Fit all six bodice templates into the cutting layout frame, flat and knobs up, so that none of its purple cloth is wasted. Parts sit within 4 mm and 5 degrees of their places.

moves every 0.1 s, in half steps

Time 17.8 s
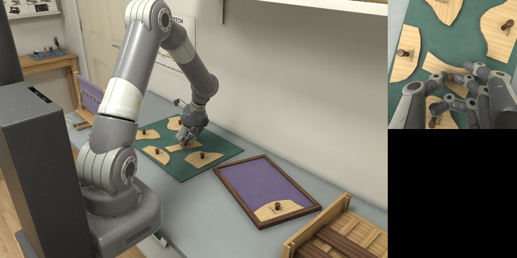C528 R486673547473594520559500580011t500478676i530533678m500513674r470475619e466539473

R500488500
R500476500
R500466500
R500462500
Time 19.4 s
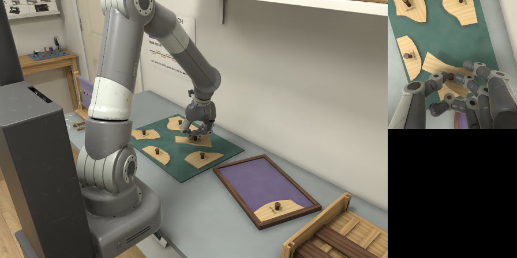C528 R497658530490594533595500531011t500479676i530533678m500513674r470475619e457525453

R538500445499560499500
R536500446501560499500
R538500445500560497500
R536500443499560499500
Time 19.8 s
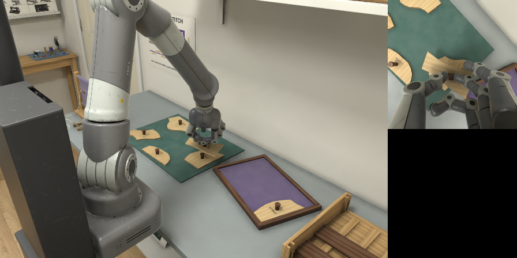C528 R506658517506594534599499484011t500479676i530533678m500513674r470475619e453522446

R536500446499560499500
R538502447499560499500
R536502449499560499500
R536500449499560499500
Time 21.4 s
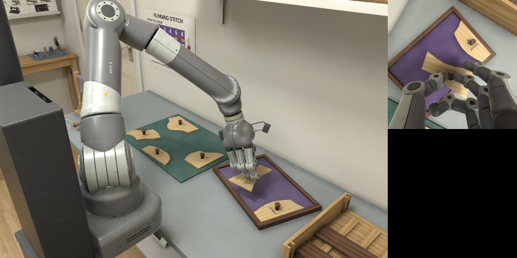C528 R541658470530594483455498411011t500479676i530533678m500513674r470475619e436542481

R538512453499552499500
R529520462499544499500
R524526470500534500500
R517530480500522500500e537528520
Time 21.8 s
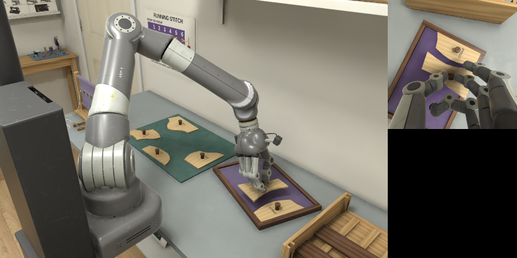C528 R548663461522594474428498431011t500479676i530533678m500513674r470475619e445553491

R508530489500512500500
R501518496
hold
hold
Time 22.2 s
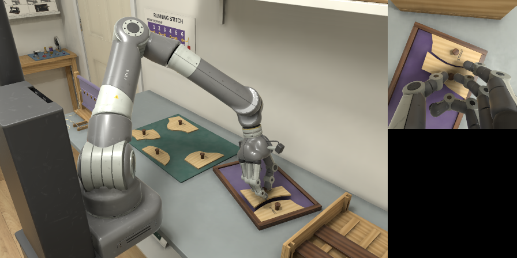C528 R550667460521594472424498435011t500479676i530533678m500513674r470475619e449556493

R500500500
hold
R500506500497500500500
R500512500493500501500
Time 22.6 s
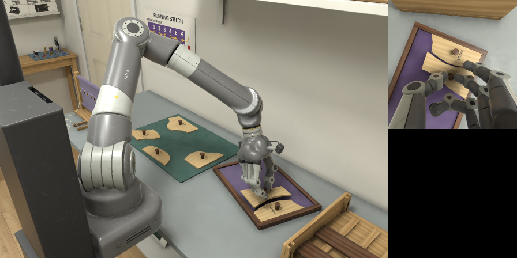C528 R550667459521594472424498435011t500479676i530533678m500513674r470475619e449557493

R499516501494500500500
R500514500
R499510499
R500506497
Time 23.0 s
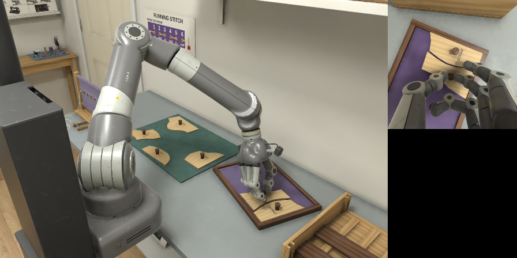C528 R549670459521593469424496435011t500479676i530533678m500513674r470475619e449560495

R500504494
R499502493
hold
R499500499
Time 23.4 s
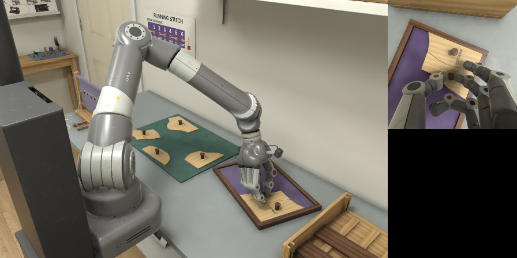C528 R549671458521593469424496435011t500479676i530533678m500513674r470475619e449559495

hold
hold
Rt500492500m500506499
Rt500487500
Rt500486500m500506499
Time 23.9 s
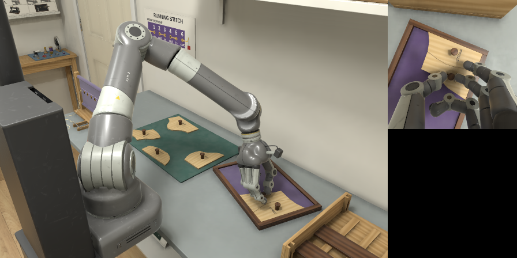C528 R549671458521593469424496435020t500474676i530533678m500517673r470475619e449559495

Rt500492500m500508500
Rt500501500m500510503
Rt500505500m500506503
Rm500502503
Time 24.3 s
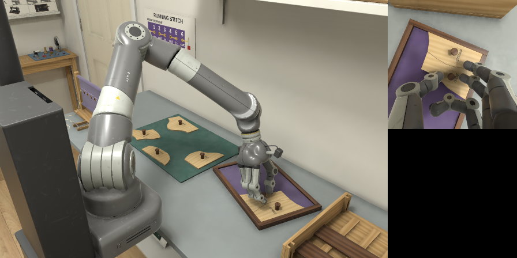C528 R549671458521593469424496435035t500468676i530533678m500526676r470475619e449559495

Rm500500502
hold
Rm500500501
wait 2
R500482500
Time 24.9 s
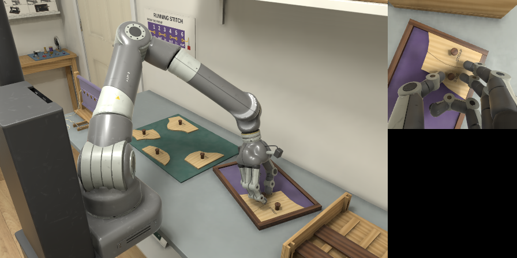C528 R549671458521593469424496435032t500471676i530533678m500527678r470475619e449559495

R499464504
R490452524500496500500
R479452550501494501500
R468464578503492500500
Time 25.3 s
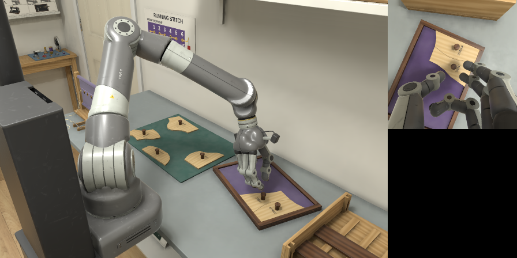C528 R546660466522593471426497433032t500471676i530533678m500527678r470475619e442556493

R461480596503488500500
R457494606503486503500
R457500606503486503500
R458500605504488501500e460508500
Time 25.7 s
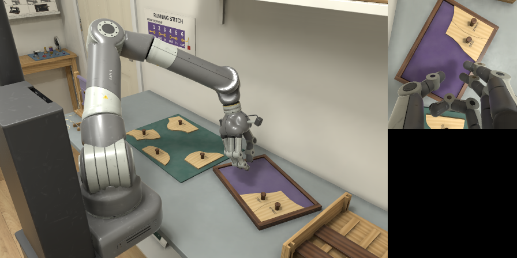C528 R536659490524594476433498425032t500471676i530533678m500527678r470475619e430557493

R457500606504488501500e466508500
R457500606503486503500e470510502
R458500605504486501500
R458502605504488501500
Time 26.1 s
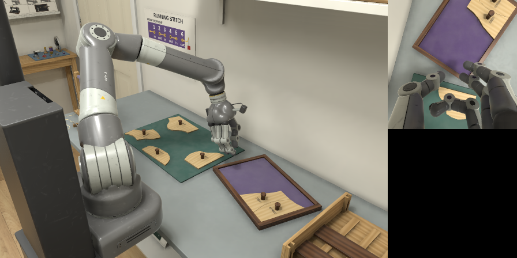C528 R526659513525595480441499419032t500471676i530533678m500527678r470475619e423560493

R458504602504488501500
R465514589503488503500
R472522571503490503500
R482528544504494501500
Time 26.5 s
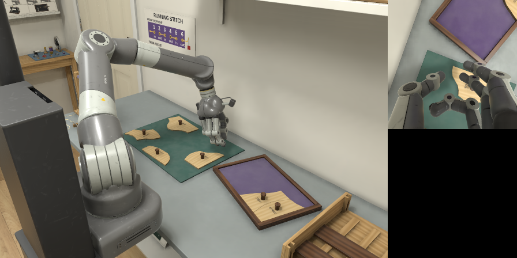C528 R519663532525595483448499415032t500471676i530533678m500527678r470475619e420565496

R492528523
R499520507
R501510501
hold
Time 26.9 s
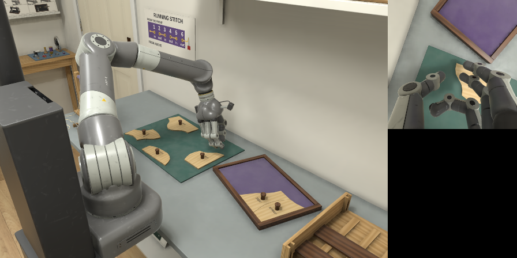C528 R518666533526595485448500415032t500471676i530533678m500527678r470475619e420567498

R499500499
hold
hold
R499494499500490500500
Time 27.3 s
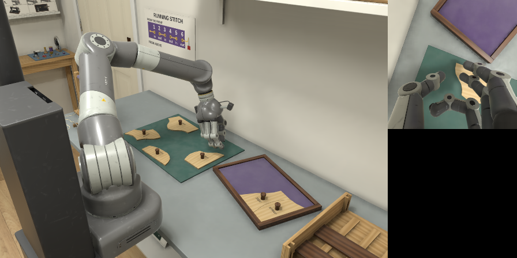C528 R518666533526595485449500414032t500471676i530533678m500527678r470475619e420567497

R496488496500480500500
R493488493500470500500
R491490492500460500500
R490494490500452500500
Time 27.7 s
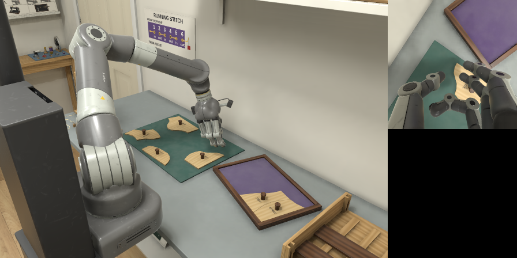C528 R517664532529595492473500404032t500471676i530533678m500527678r470475619e418560493

R489494489500444500500
R489494489500442500500
R489496489500442500500
R489498489500442500500
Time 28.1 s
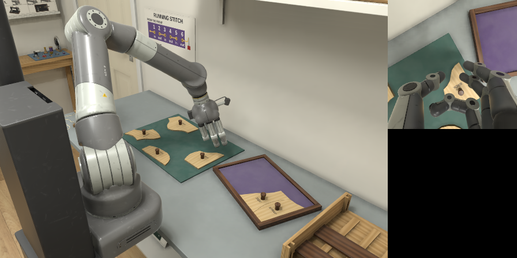C528 R514663530529595505518500402032t500471676i530533678m500527678r470475619e422547483

R489498489500442500500
R490498487501442501500
R491498489500442503500
R491498489499442501500
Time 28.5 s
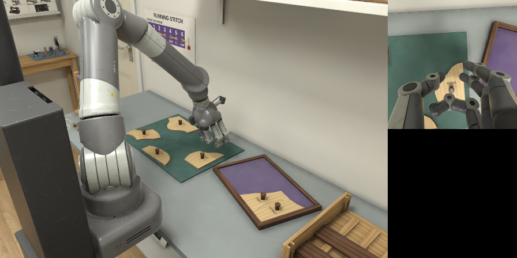C528 R512663528523596517560500420032t500471676i530533678m500527678r470475619e434534471

R490498490500442500500
R490498490500442500500
R493498490501442501500
R491500492501442501500
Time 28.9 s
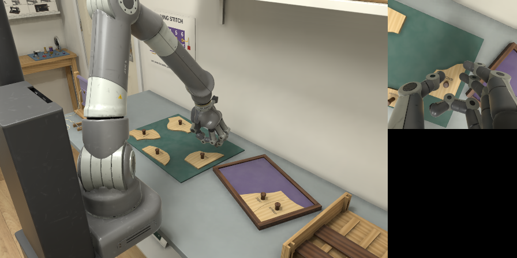C528 R510663526514595526589500454032t500471676i530533678m500527678r470475619e447528461

R491500489499442501500
R490500490499442501500
R493500493501442501500
R493500493501442501500
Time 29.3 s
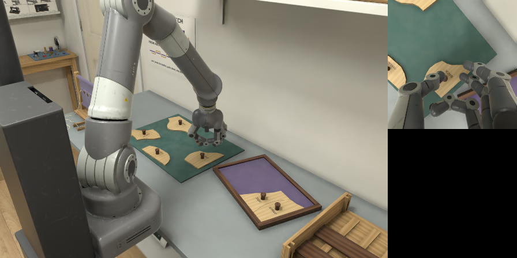C528 R507663524501596529600500497032t500471676i530533678m500527678r470475619e456526455

R491502492499440501500
R490502493499440501500
R491504494500442500500
R493504493500442500500
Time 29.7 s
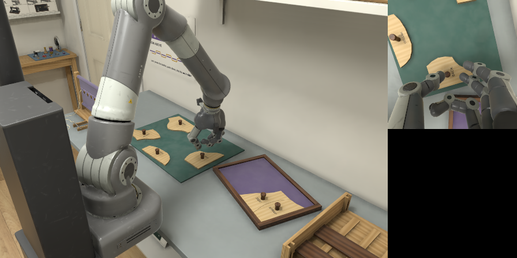C528 R505664522489596526591499542032t500471676i530533678m500527678r470475619e463527454

R491504494499444501500
R491504494499452501500
R494506494500460500500
R496508496500468500500
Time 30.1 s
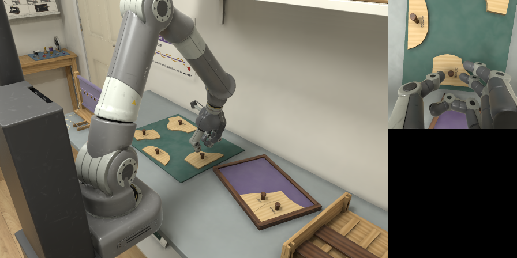C528 R503665521480596520571500571032t500471676i530533678m500527678r470475619e468529456

R496510499500478500500
R497510500500490500500
R500506500
R501502499
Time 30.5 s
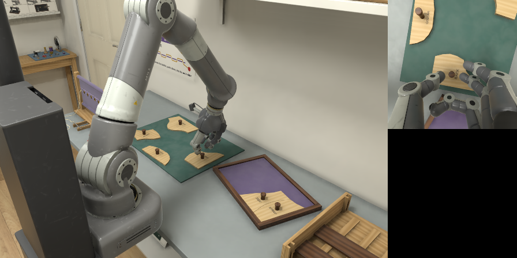C528 R503666521479596519565500576032t500471676i530533678m500527678r470475619e469530457

hold
hold
R500500500
R500502500
R500510500
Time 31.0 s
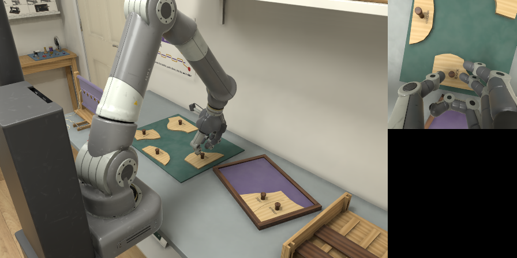C528 R503667521479596519566500576032t500471676i530533678m500527678r470475619e469530457

R500518500
R500524500
R500522500
R500516500
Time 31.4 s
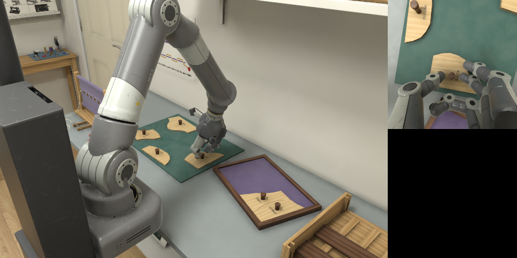C528 R503672521479596519566500576032t500471676i530533678m500527678r470475619e471532459

R500512500
hold
hold
hold
Rt500508500m500493501
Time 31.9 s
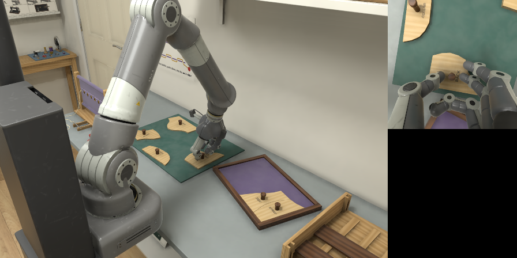C528 R503673521479596519566500576032t500471676i530533678m500527678r470475619e472533460

Rm500486496
Rm500486495
Rm500486495
Rt500503500m500487494
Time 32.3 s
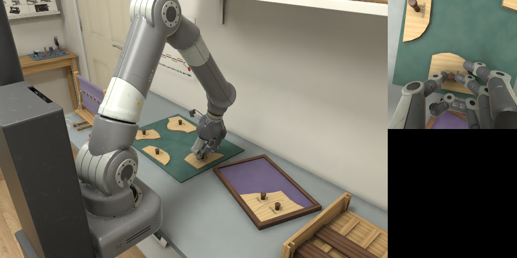C528 R503673521479596519566500575014t500477676i530533678m500514675r470475619e472533460

Rt500505500m500487494
Rt500507499m500487494
Rt500510498
Rt500512497
Rt500513495
R500502500
hold
R500500500
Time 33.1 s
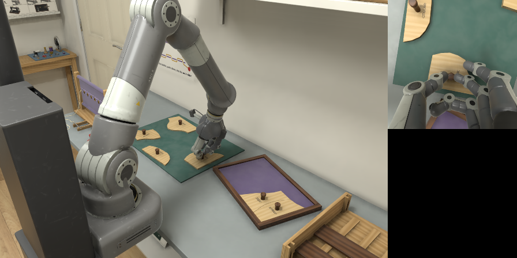C528 R503673521479596519566500576011t500479676i530533678m500513675r470475619e472533460

R500490500
R500478500
R500464500
R500460500
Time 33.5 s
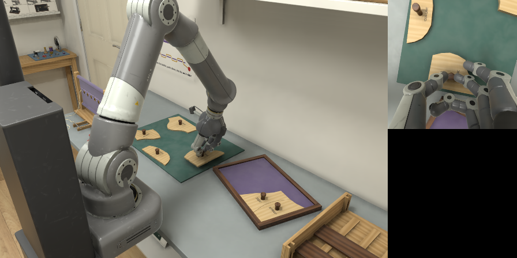C528 R503668521479596519566499575011t500479676i530533678m500513675r470475619e470531458

R500474500
hold
R500500500
hold
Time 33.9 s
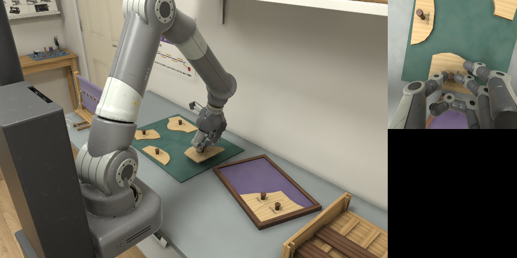C528 R503665521479596519566500575011t500479676i530533678m500513675r470475619e469530456

R500498500
R504488499500506500500
R508478497500516500500
R513478493500530500500
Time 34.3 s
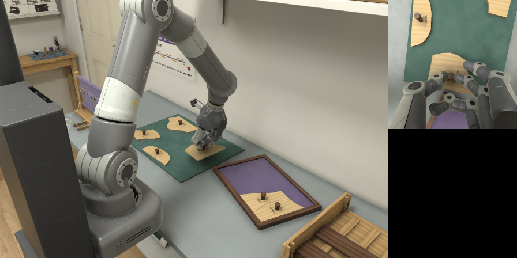C528 R505661520482596521575500566011t500479676i530533678m500513675r470475619e467528453

R520482491500540500500
R524486490500548500500
R527488487500556500500
R527490487500560500500e474490492
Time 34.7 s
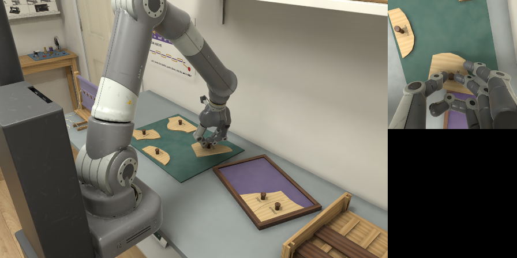C528 R510659518490596527593500536011t500479676i530533678m500513675r470475619e464526451

R528494489500560500500
R527496490500560500500
R528498489500560500500
R528498489499560499500
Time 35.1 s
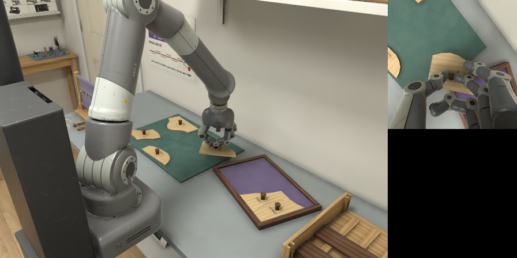C528 R517658516502596528599500490011t500479676i530533678m500513675r470475619e459525450

R527498490499560499500
R527498490500560500500
R527500490500560500500
R528500491499560499500
